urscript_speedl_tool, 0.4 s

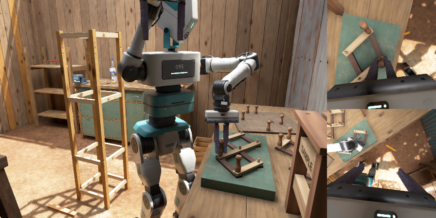R 1 -29 833, 0 100 0, -87 0 -50, 128. L 237 422 864, 0 99 -17, -100 0 0, 22. Base. Camera 515, 0 27 96, 100 1 0

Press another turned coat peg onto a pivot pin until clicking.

speedl(in_tool([0.000, 0.000, 0.000, 0.00, 0.00, 0.00]), a=5) # right
rq_move(0) # right
speedl(in_tool([-0.007, 0.000, 0.028, 0.00, 0.00, 0.00]), a=5) # left
rq_move(255) # left
set_base([0.000, 0.000, 0.000])
